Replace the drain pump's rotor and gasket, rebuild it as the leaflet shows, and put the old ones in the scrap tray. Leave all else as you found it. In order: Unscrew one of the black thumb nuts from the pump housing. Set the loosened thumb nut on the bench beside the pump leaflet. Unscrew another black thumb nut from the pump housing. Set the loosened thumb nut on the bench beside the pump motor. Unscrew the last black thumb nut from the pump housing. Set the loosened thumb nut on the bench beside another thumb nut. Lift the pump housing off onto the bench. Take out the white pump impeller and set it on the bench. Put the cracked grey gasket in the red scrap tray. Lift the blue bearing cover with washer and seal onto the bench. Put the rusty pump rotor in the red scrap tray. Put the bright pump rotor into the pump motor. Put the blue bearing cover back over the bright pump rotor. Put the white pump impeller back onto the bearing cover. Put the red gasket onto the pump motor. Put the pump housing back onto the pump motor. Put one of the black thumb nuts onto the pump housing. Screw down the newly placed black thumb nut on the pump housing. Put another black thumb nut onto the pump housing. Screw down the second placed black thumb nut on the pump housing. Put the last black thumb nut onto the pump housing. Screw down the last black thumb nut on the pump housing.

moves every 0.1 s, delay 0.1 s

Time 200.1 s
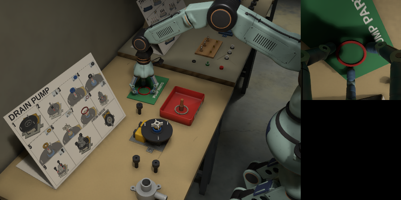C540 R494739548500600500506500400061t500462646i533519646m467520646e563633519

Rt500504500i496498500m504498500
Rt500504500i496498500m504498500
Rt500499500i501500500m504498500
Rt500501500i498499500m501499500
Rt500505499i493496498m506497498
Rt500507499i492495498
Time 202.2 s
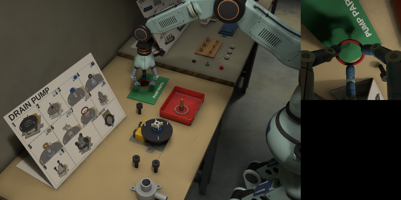C540 R495724542500600500505500400043t500471646i526514646m474514646e567623516

R507478468
R508481461499501500500
R508484455499502499500
R509487449
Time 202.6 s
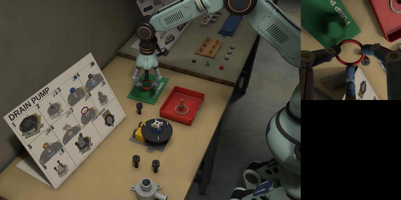C540 R498715527499600500503500400043t500471646i526514646m474514646e572612509

R510490446500501500500
R511493444500501500500
R511495443
R511498443499501499500
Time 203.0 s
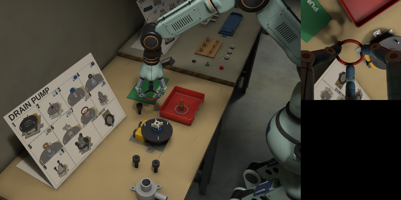C540 R502711503500600501502501400043t500471646i526514646m474514646e577604498

R510500444499501500500
R510504450499501500500
R508507459
R505510474
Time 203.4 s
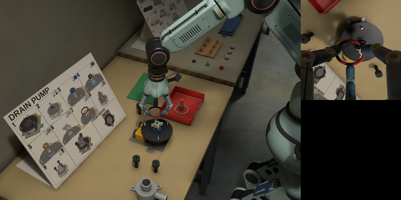C540 R507711480500600501500501400043t500471646i526514646m474514646e579601489

R502512487
R501508495
hold
R500500500
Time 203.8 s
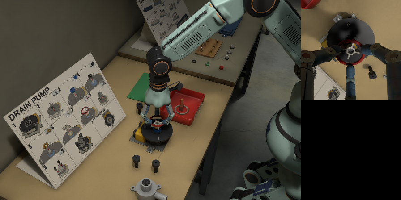C540 R508715475500600500500500400043t500471646i526514646m474514646e578602485

R500500500500501500500
hold
hold
hold
R500502500
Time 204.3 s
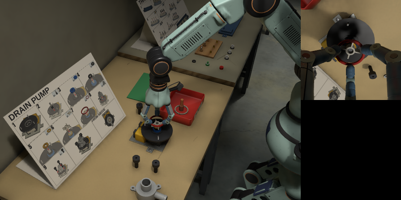C540 R508715475500600500499500400043t500471646i526514646m474514646e578602485

R500503499
R500504499
R500505499
R500506500
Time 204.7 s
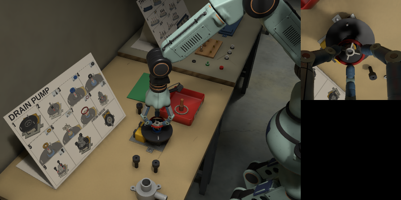C540 R508717475500600500499500400043t500471646i526514646m474514646e577602485

R499506500
R500505500
R500505500
R500506500
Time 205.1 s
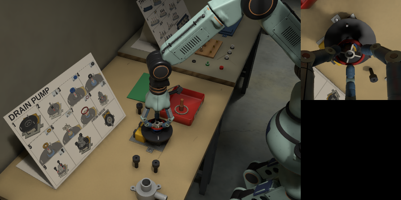C540 R507719475500600500499500400043t500471646i526514646m474514646e576603485

R500506500
R500506500
R500505500
R500505500
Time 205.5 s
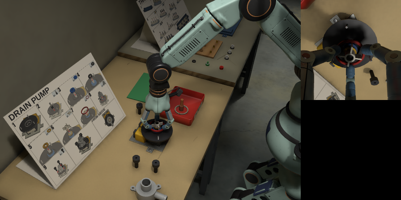C540 R507722475500600500499500400043t500471646i526514646m474514646e575605485

R500505500
R500506500
R500506500
R500504500
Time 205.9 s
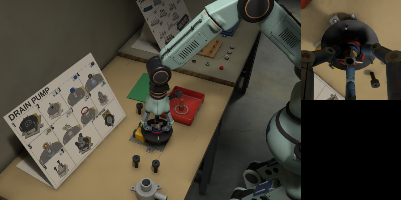C540 R507724475500600500499500400043t500471646i526514646m474514646e574606485

R500503500
R500503500
hold
R500502500
